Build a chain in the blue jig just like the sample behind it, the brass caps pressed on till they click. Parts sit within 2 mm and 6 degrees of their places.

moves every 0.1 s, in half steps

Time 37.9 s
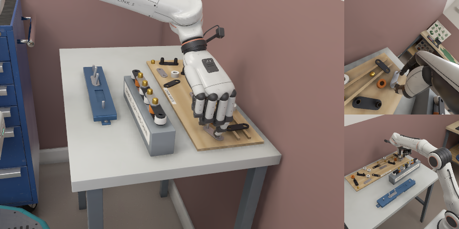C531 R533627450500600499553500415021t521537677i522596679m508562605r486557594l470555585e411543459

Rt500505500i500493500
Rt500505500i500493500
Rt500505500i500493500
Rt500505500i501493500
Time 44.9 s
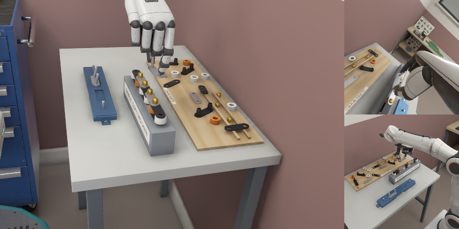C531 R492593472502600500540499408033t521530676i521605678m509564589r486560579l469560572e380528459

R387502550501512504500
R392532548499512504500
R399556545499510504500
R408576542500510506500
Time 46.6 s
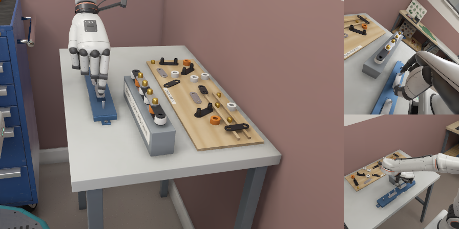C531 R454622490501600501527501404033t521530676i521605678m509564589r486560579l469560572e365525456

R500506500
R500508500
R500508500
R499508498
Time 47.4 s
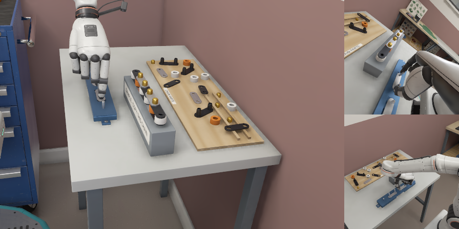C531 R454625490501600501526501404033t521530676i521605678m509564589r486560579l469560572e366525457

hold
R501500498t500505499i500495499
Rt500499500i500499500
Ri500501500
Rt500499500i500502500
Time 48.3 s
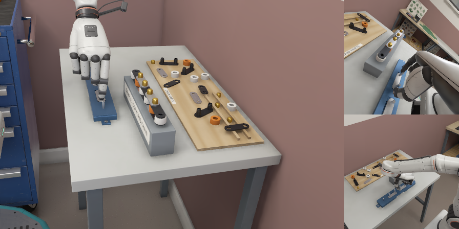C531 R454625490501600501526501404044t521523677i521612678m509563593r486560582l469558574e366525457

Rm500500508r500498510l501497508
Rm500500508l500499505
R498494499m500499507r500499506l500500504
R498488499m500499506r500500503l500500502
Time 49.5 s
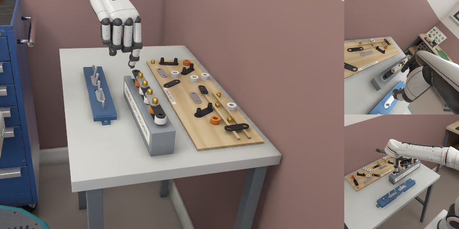C531 R471598487500600501564501424047t521520676i521613678m509562605r486557594l469556584e360524452

R585474486497434495500
R582488487500434494500
R582496487502434494500
R579500484502438492500
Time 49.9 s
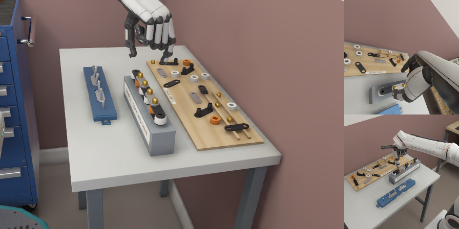C531 R491595484500600499596499471047t521520676i521613678m509562605r486557594l469556584e362524451

R576506485502442492500
R570514488504446493500
R565524489504450493500
R559532489504454493500
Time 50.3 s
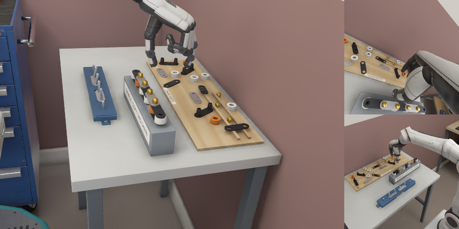C531 R506598482503600500599497511047t521520676i521613678m509562605r486557594l469556584e370525452

R557540488504456493500
R555544488503458495500
R557548488505458495500
R559550489505456495500
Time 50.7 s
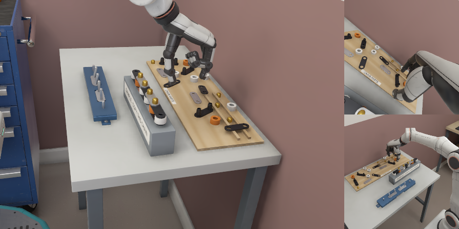C531 R518607480505600501592495539047t521520676i521613678m509562605r486557594l469556584e385529452

R559552489505456495500
R555552490505458497500
R548552490504462499500
R533540494504474499500
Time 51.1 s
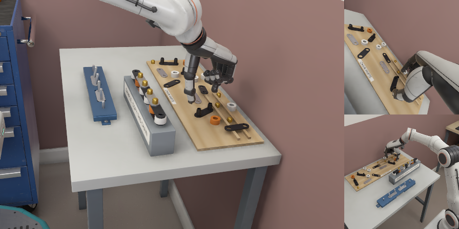C531 R531619478505600504573494568047t521520676i521613678m509562605r486557594l469556584e404538449

R515526498504488499500
R504510501502496499500
hold
hold
hold
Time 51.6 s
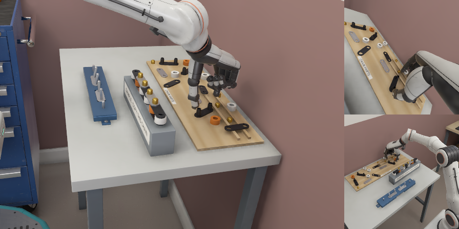C531 R532621478505600505571492570047t521520676i521613678m509562605r486557594l469556584e408540448

hold
hold
R498498501
hold
R498498501
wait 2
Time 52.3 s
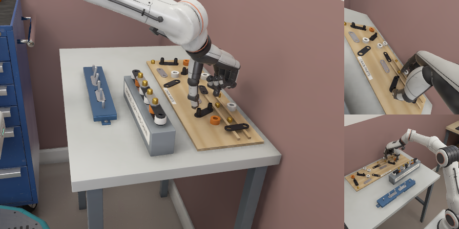C531 R532621478505600506571492570047t521520676i521613678m509562605r486557594l469556584e408540449

R496506499501500498500
R494514498
R494520498501502498500
R498522499
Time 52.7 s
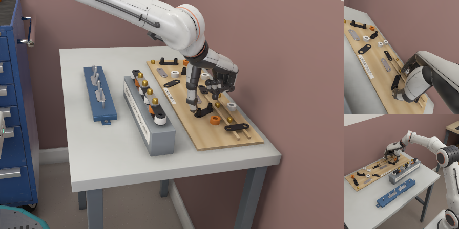C531 R531625478506600506571491570047t521520676i521613678m509562605r486557594l469556584e407540449

R498520499
R498514499
hold
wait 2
Rt500505500i500495500
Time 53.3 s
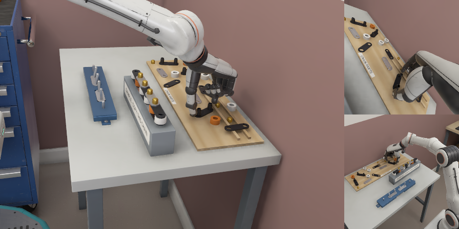C531 R532627478506600506571491570047t521520676i521613678m509562605r486557594l469556584e408540449

hold
Rt500505500i500495500
Rt500504500i500495500
Rt500504500i500495500
Rt500501500i500498500
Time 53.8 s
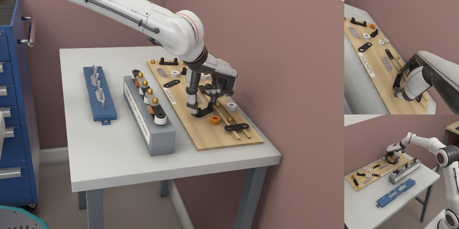C531 R532627478506600506571491570039t521525677i521607678m509562605r486557594l469556584e408540449

Rt500505499i501495499m500500498r500500498l501500499
Rt500509499i501491499m500499495r500500496l501501496
Rt501510499i501490499r500500496
Rt501511499i501489499m500500495r500500496l501501496
Rm500500495r500500496l501501497
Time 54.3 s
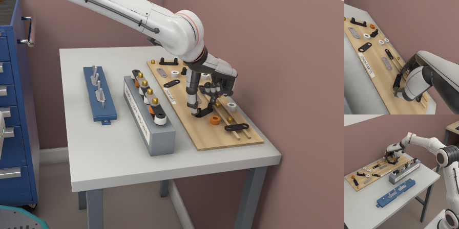C531 R532627478506600506571491570036t521526677i521606678m509561600r486557589l470557580e408540449

Ri501489498m500500496r500501496l501501497
Rm500500496r500501496l500501497
R498496499m500500496r499501496l500501497
R498490499m500500496r499501496l500501497
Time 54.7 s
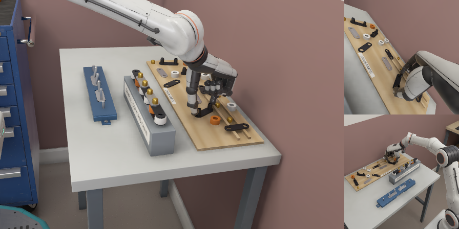C531 R532627478506600506571491570036t522526677i522605678m509561594r486558584l470558576e408540448

R489474501500496500500m500501497r499501497l500501497
R474456505500490500500
R453442512500482500500t500508499i500493499m500502498r500502498
R428428520500474500500t500509499i501491499m500502498l500500499
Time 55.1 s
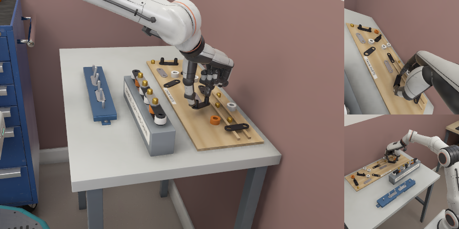C531 R526619479507600506566491575030t522531676i522601677m509563590r486559581l469559573e403537448

R408420527499466502500i501491499r500502499
R399422531499462502500i501490499
R397426530501460504500
R392432531501458504500
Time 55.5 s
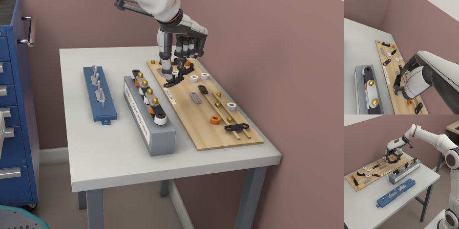C531 R506603486506600507544491589030t521531677i522601678m509564589r486561580l469559572e390530449

R390446532501458504500
R385466533500456506500
R381492534500454506500
R385518533500456506500
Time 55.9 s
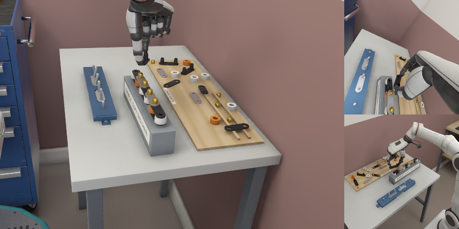C531 R481596493504600508513491599030t521531677i521601678m509564589r486561580l469559572e377526450

R385540533498456506500
R392554531498458506500
R403558528500462506500
R420554522500470506500
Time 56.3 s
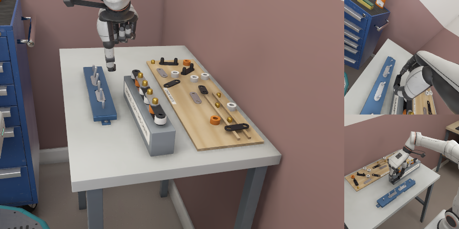C531 R458607500501600508483492598030t521531677i521601678m509564589r486561580l469559572e369525450

R446540515501480504500
R473522507501488504500
R489512503
hold
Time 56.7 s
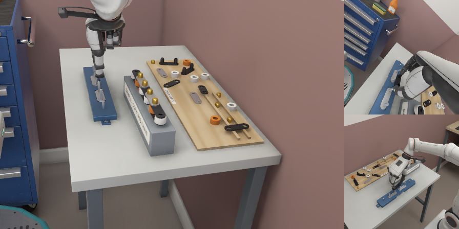C531 R451613502498600508473492596030t521531677i521601678m509564589r486561580l469559572e368525451

hold
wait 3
R499498498
hold
hold
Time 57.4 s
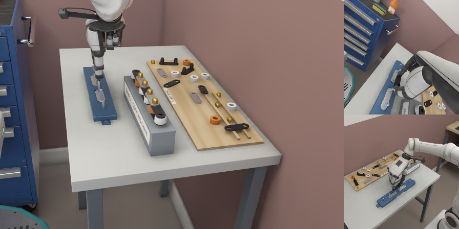C531 R451613502497600508473492596030t522531677i521601678m509564589r486561580l469559572e368525451

hold
R499498498
R496496493
R494500492
R495506495
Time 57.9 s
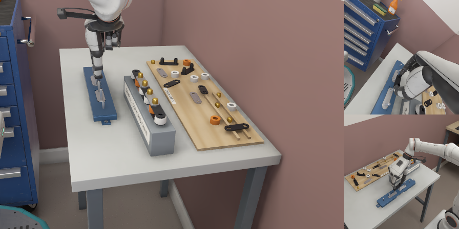C531 R450613501497600508473492596030t522531677i521601678m509564589r486561580l469559572e368525451

R499510498
R500510500500498500500
R500510500
R498512499
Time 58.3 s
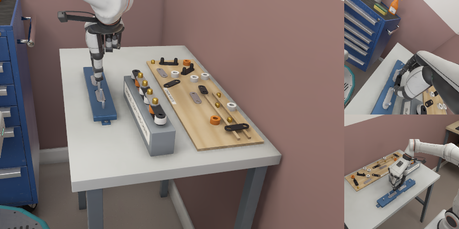C531 R450615501497600509472491596030t522531677i521600678m509564589r486561580l469559572e368525451

R498498499
hold
hold
hold
hold
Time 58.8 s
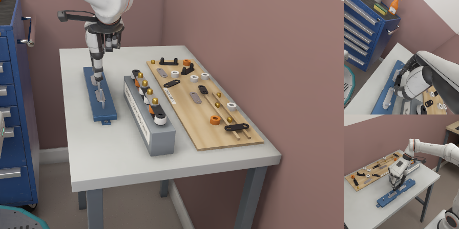C531 R450614501497600508472491596031t521531677i521600678m509564589r486561580l469559572e368525451

hold
R499500498
hold
R497500497
R495500497500502500500
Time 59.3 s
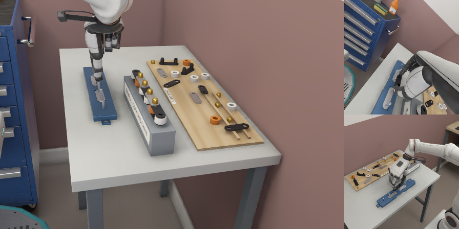C531 R450614501497600508472491596030t521531677i521600678m509564589r486561580l469559572e368525451

R495500497500506500500
R499500496500506500500
R503500497498500499500
R504500499498494499500
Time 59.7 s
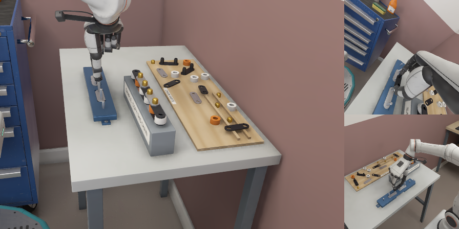C531 R450614500497600508474492596030t521531677i521601678m509564589r486561580l469559572e367525450

R506500500500490500500
R506500500500490500500
R501500502500498500500
R499500504500506500500
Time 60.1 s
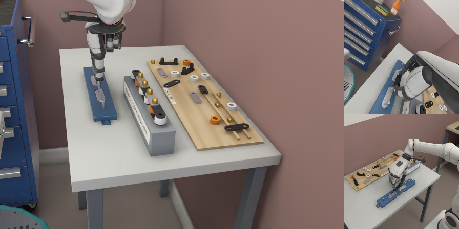C531 R451615501497600508471491595030t521531677i521600678m509564589r486561580l469559572e370525451

R497498503500510500500
R498498501498510499500
R496498501500502500500
R494498500501494498500
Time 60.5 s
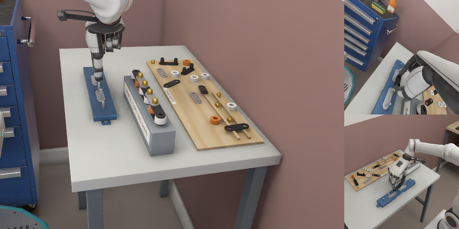C531 R450614501497600508475492596030t521531677i521600678m509564589r486561580l469559572e368525451

R494500498501490498500
R492500498500492500500t501510498
R495500497499498502500
R497500495499504502500
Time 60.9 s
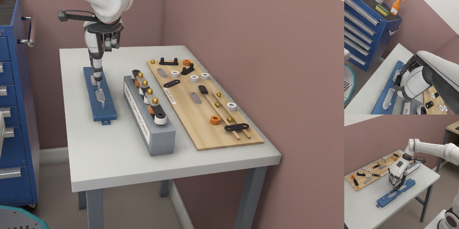C531 R449614501497600508471492595030t522531676i521600678m509564589r486561580l469559572e368525451

R501500498500506500500
R504500499
hold
hold
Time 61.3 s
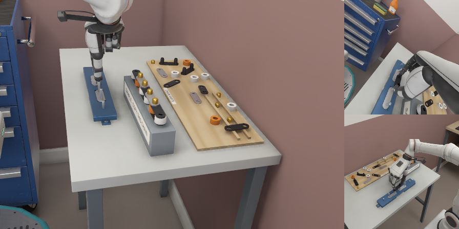C531 R450614501497600508473492596030t522532676i521601678m509564589r486561580l469559572e368525451

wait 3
R498500499
R498504499
R500508500
R498498499
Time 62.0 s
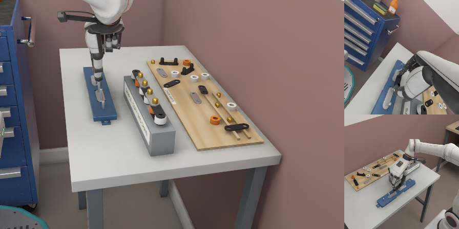C531 R450615501497600508473491596030t522531676i521600678m509564589r486561580l469559572e368525451

R499498498
hold
hold
hold
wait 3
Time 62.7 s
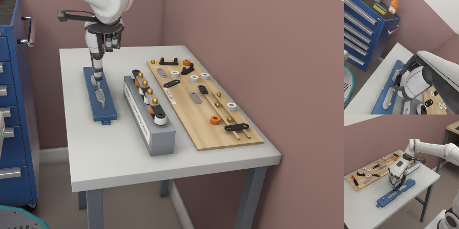C531 R450614501497600508473492596030t522531676i521601678m509564589r486561580l469559572e368525451

R494500498
R490500497
R495500495500504500500
R502500494500506500500
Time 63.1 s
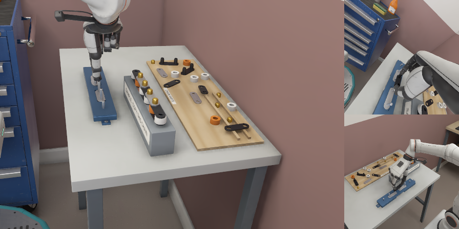C531 R449614500498600508475491596030t522532676i521601678m509564589r486561580l469559572e367525450

R505500497500502500500
R505500497498494499500
R506500500498490499500
R506500502500490500500
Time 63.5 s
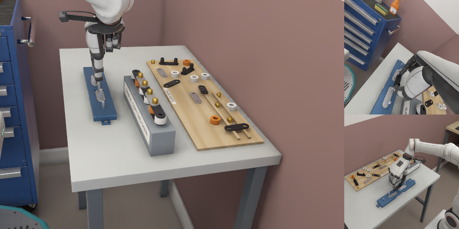C531 R451614500497600508471492595030t522532676i521601678m509564589r486561580l469559572e369525451

R503500503500498500500
R501500504500506500500
R498500506500510500500
R495498503500510500500
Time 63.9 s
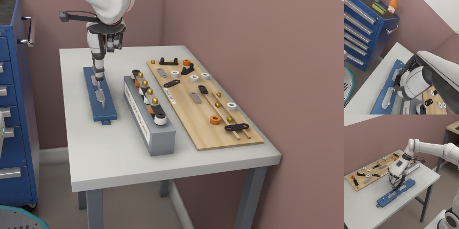C531 R451615501497600508475492596030t522532676i521601678m509564589r486561580l469559572e369525451

R493498502500502500500
R491498502500494500500
R492500500500490500500
R490500497500490500500
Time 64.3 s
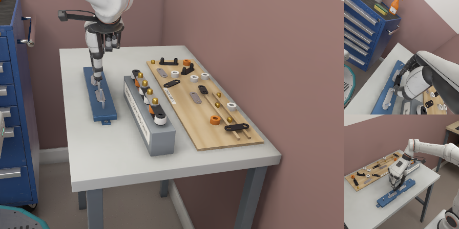C531 R450614501497600508471492595030t522531676i521600678m509564589r486561580l469559572e368525451

R493500496500498500500
R497500495500506500500
R501500496
R506500500
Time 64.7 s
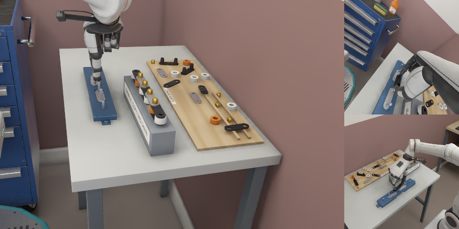C531 R449614501497600508473492596030t522531676i521600678m509564589r486561580l469559572e367525451

hold
hold
hold
hold
hold
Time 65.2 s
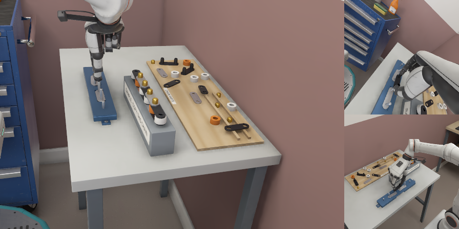C531 R450615501497600508473492596030t522531676i521600678m509564589r486561580l469559572e368525451

R499502498
R499506498
R500510500
R498498499
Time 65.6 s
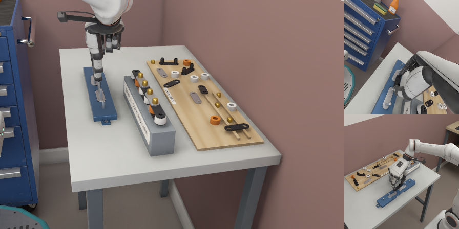C531 R450615501497600508473491596030t522531676i521600678m509564589r486561580l469559572e368525451

hold
hold
hold
R501500498
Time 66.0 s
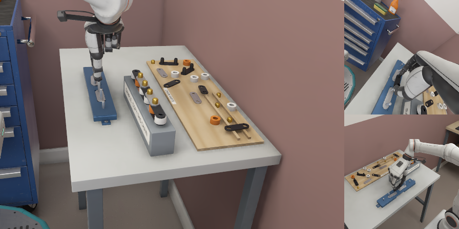C531 R450615501497600508473492596030t522531676i521600678m509564589r486561580l469559572e368525451

hold
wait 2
R498500499
R496500499
R494500498
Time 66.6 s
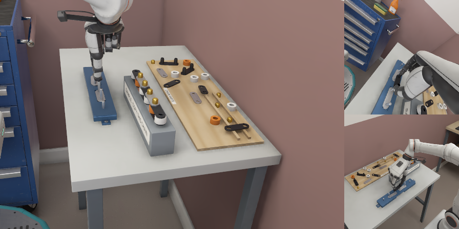C531 R450615501497600508473492596030t522531676i521600678m509564589r486561580l469559572e368525451

R497500497500504500500
R501500496500508500500
R503500497500502500500
R502500499500494500500
